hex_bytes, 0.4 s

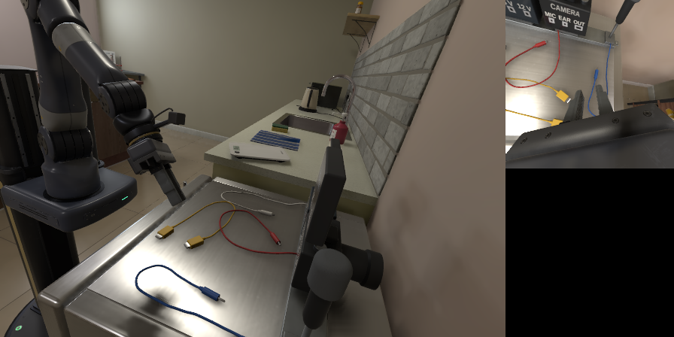R -118 266 410, 58 75 -32, 2 -40 -92, 25. Base. Camera 1386, 6 40 91, 99 -15 0

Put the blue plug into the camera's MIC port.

7C38EFA1C87B778BA5C51800800800
